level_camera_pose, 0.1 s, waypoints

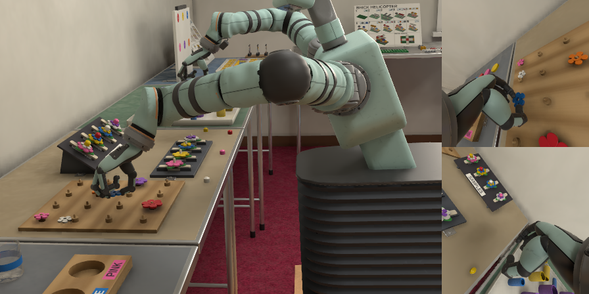R -96 301 1773, 0 100 0, -100 0 -4, 17, tips 14 18 90, 14 60 91, 6 36 62. L -229 405 1077, 0 100 0, 89 1 45, 9, tips 14 -24 90, 15 -54 92, 5 -37 56. Base. Camera 453, -1 28 96, 100 4 0
R476575693500600500400500496017t500500500i500500500m500500500 L443601519500600500589501545009t500500500i500500500m500500500 B500500500

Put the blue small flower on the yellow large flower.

R476575694500600500400500496017m500500499 L448599539500600500598500518000t500497499i500505497m500499498 B501500500
